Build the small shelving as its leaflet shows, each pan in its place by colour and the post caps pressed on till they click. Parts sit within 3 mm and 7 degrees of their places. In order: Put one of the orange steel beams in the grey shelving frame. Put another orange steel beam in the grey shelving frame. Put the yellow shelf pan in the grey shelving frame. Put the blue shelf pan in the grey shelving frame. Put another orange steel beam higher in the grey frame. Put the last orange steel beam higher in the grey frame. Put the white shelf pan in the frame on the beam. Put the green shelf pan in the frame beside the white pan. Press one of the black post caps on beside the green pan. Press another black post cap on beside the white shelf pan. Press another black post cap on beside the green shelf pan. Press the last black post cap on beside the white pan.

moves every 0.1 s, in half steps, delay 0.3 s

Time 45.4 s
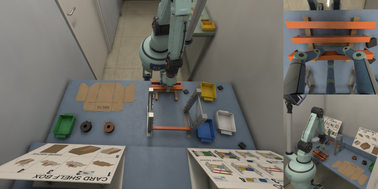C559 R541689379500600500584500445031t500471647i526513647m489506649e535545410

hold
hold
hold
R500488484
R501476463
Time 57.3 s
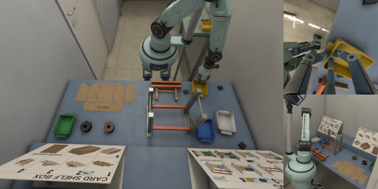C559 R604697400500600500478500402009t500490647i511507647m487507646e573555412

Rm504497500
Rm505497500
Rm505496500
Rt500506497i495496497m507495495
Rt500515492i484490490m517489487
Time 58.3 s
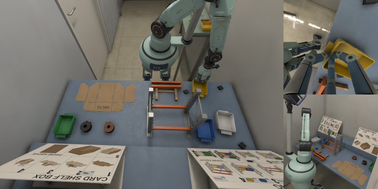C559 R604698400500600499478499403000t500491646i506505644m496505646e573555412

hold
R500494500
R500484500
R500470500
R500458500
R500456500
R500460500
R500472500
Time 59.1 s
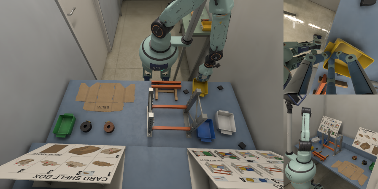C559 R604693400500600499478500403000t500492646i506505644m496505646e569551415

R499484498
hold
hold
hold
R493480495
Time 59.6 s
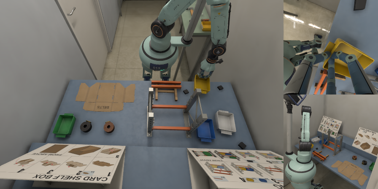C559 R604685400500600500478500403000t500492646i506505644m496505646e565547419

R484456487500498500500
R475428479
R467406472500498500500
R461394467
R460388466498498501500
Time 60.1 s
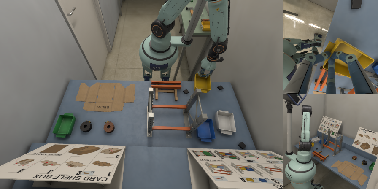C559 R601676398500600500479500402000t500492646i506505644m496505646e557543423

R458386464500496503500
R457384466500496503500
R454386462
R449390459498498501500
R436408446500496503500
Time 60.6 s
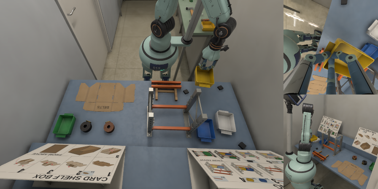C559 R590646389501600499481500402000t500492646i506505644m496505646e537534437

R422428435500494503500
R408458425500494503500
R403484421497494503500
R402506420497494503500
R403526421497494503500
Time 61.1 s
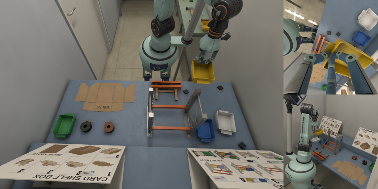C559 R571623374501600499486500401000t500492646i506505644m496505646e530533445

R411554428498494504500
R420578436498494504500
R434594448497496503500
R444608456
R449614459497498503500
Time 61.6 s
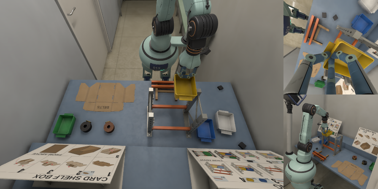C559 R547633354501600499491499400000t500492646i506505644m496505646e533535433

R451612462497496503500
R454608465498496501500
R461600470
R475578482
R489556493
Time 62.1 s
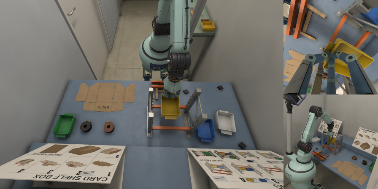C559 R533662343500600498494498400000t500492646i506505644m496505646e532545411

R497530500
hold
hold
R500500500498498501500
hold
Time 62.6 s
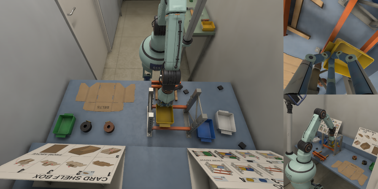C559 R529675340500600498494498400000t500492646i506505644m496505646e530550402

hold
R493504501497500500500
R486508501
R484510500497500500500
R490512500
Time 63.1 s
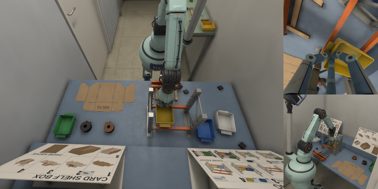C559 R529675340499600496495496400000t500492646i506505644m496505646e530550402

R497518500
R500524500
R500526500
R500522500
R500516500
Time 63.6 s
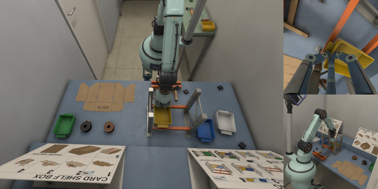C559 R527680340500600495495495400000t500492646i506505644m496505646e529552400

R500512500
hold
hold
R500502500
hold
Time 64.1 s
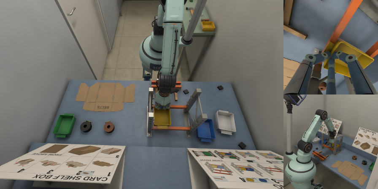C559 R527684340500600495495495400000t500492645i506505644m496505646e529554398

hold
Rt500511494i487492492m514490490
R500500500t500499500i499500500m501500500
R500498500t500498500i502501500m498501500
Rt500496500i503502500m497502500
R500498500t500490500i509505501m489505500
R500496500t500485500i511505501m486506500
Rt500489500i510504501
Rt500495500i506502501
Ri503501501
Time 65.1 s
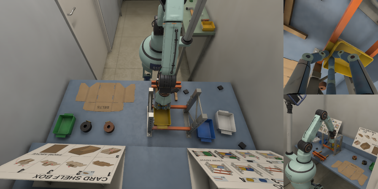C559 R527683340500600495495495400020t500481646i514510645m486510646e529554398

hold
Rm499500500
R500492500
R500482500i501500500
R500468500
R503454497500502500500
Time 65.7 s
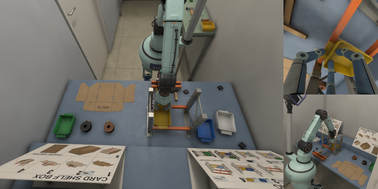C559 R527683340500600495495495400032t500475646i520512646m480513646e529553399

R517436489502508499500
R531420478502514499500
R549408465502524499500
R564400456503532500500
R572400449503536500500
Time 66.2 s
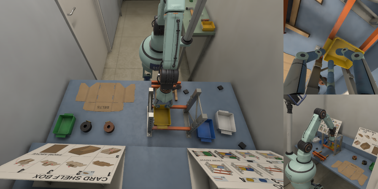C559 R529670339500600496491496400032t500475646i521512646m479512646e531548406

R577404448502538499500
R580414446502538499500
R587424440502542499500
R597446432502548499500
R606466427500552497500
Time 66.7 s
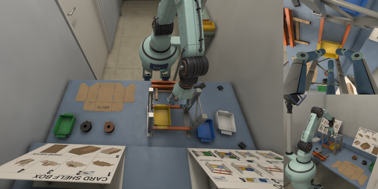C559 R547643327499600497461497408032t500475646i521512646m479512646e537548406

R609488425500552497500
R607508426502552496500
R600544432500550497500
R583578443500542497500
R554608462500526497500
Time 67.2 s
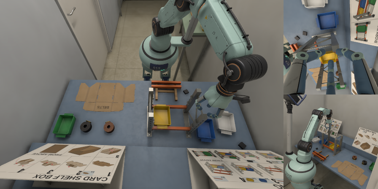C559 R575632308499600499424498435032t500475646i521512646m479512646e551566388

R526628479499512498500
R511636491497506500500
R506634498
R505630496499502498500
R502622496
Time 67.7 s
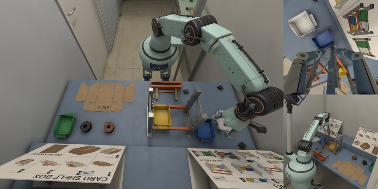C559 R590657297499600501409500458032t500475646i521512646m479512646e560587377

R502594499
R500560500
R500528500
hold
hold
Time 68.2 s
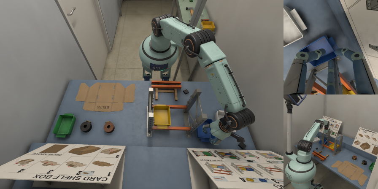C559 R591687297500600500409500459033t500475646i521512646m479512646e561598373

hold
hold
R498512501t500504500i496498500m504497500
R500522503500502500500
R500530503i496498500
R500532500t500504500i496498500m504498500
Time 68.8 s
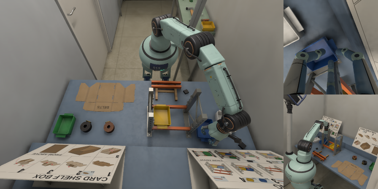C559 R591689296500600500409500459032t500476646i521512646m479512646e561599373

R500528500i496498500m504498500
R500520500t500504500i496498500m504498500
Rt500504500i496498500m504498500
Ri496498500m504498500
Rt500504500i496498500m504497500
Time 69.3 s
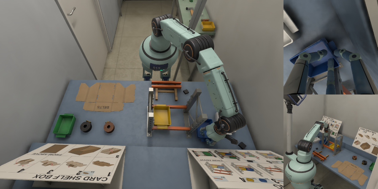C559 R591697297500600500408500460019t500482646i515509646m485509646e562602372

Rt500504500i496498500m504497500
Rt500504501i496497500m504497500
Rt500504501i500499500m505498500
R500502500t500505500i501500500m501500500
Rt500506499
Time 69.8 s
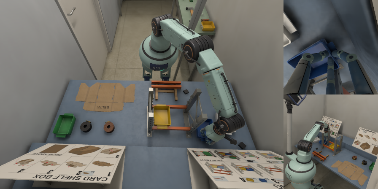C559 R591697297500600500408500460007t500488646i510506647m490505647e562602372

Rt500505497i494496497m507496496
Rt500513492i482489489m519490488
Rt500521486i473484479m528484478
R500494500t500523484i471483476m529484475
R500484500t500522485
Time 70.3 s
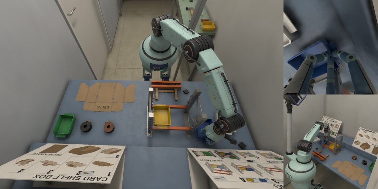C559 R591697297500600500408500460002t500492647i510506647m493503647e562602372

R500470500m528485476
R500458500
R500454500
R500460500
R502474499
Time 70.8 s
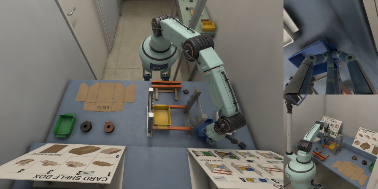C559 R591693297500600500408500460000t500493646i508505646m495502646e561599373

R502484499
hold
hold
hold
R498476501500498500500
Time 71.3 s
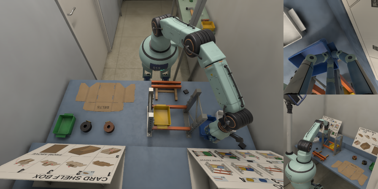C559 R591685297500600500408500460000t500493646i508505646m495502646e561596374

R498448501
R498414501500496500500
R498388501
R498372501503494500500
R498368504503494500500
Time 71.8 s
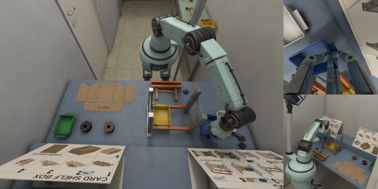C559 R591677297500600500409500459000t500493646i508505646m494502646e560591375

R498368504500494500500
R495368504500488500500
R487382513503472500500
R479398522503452500500
R473434527501440502500
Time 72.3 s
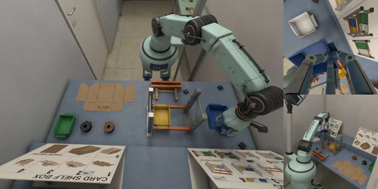C559 R590642298500600499411500454000t500493646i508505646m494502646e559583379

R468464531501434502500
R470486532501432502500
R470496532501430502500
R470500532501430502500
R468500531501430502500
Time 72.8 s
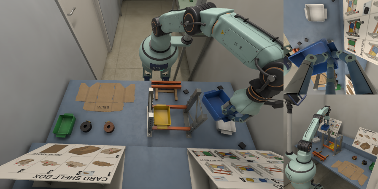C559 R584623304500600500445500417000t500493646i508505646m494502646e554569386

R468500531501432502500
R471500531501430502500
R470500532501430502500
R470500532500432503500
R470500532500430503500
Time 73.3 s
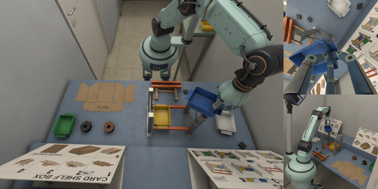C559 R576623313499600500508500400000t500493646i508505646m494502646e548557396

R470500532501430502500
R471502531501432502500
R470502530500430503500
R468500531500430503500
R470500532500432503500
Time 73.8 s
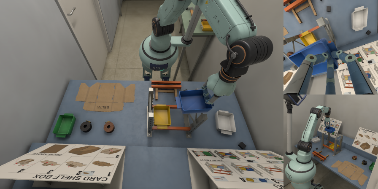C559 R567624322498600499567500426000t500493646i508505646m494502646e543549405

R470500532498430501500
R471500531500432500500
R470508532501432502500
R471522531498432501500
R471550528498434501500
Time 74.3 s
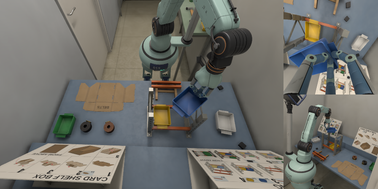C559 R559624330499600496598501482000t500493646i508505645m494502646e538543415

R473580527498440501500
R479608519500458500500
R489622512500476500500
R497622505500488500500
R498614504498492501500
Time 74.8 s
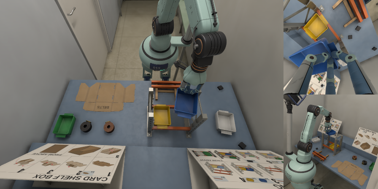C559 R551638338501600495591501541000t500493646i508505645m494502646e536541417

R498588504
R498556501
R498526501
R498508501500500500500
hold
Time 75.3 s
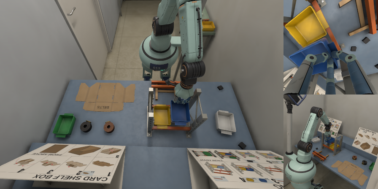C559 R550667339501600496587501549000t500493646i508505645m494502646e538548406

hold
hold
R507506502493496501500
R513512503486494501500
R513514503488496502500
R508516501
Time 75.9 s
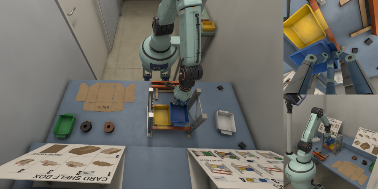C559 R551670339501600494586502550000t500493646i508505645m494502646e538548405

R504522499
R502530499
R500534500
R500534503
R500530500
